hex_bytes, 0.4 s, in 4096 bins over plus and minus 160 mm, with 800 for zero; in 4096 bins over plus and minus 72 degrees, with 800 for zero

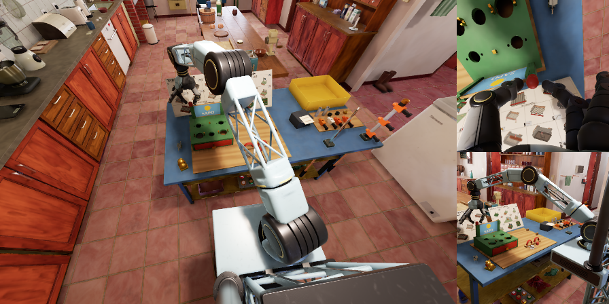R -248 632 840, 1 100 0, -99 1 15, 36, tips 0 -31 176, 30 120 161, 0 28 178, -30 120 161. Base. Camera 860, 0 82 57, 100 0 0

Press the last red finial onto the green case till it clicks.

83A75666D8008018B3C3B8008008008008207DD8008008008008277D8800800800
